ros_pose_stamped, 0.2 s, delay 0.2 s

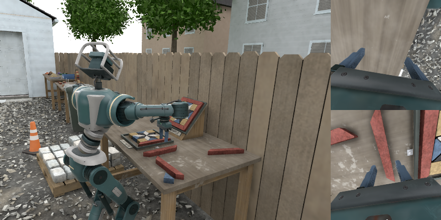R 341 -257 102, 0 0 -100, 26 97 0, 52. L 377 323 102, 0 -1 -100, -95 30 0, 110. Base. Camera -683 -1189 623, 72 65 -23, 68 -74 3
right_pose: {position: {x: 0.3413, y: -0.2565, z: 0.1018}, orientation: {x: -0.132, y: -0.991, z: -0.001, w: 0.002}}
right_gripper: {position: 0.0521}
left_pose: {position: {x: 0.3766, y: 0.3233, z: 0.1022}, orientation: {x: 0.590, y: -0.808, z: 0.002, w: 0.003}}
left_gripper: {position: 0.1098}
base: {forward: 0.0000, left: 0.0000, turn_left: 0.000}

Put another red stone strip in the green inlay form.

right_pose: {position: {x: 0.3306, y: -0.2559, z: 0.0474}, orientation: {x: -0.132, y: -0.991, z: -0.001, w: 0.002}}
left_pose: {position: {x: 0.3766, y: 0.3233, z: 0.1021}, orientation: {x: 0.590, y: -0.808, z: 0.002, w: 0.003}}
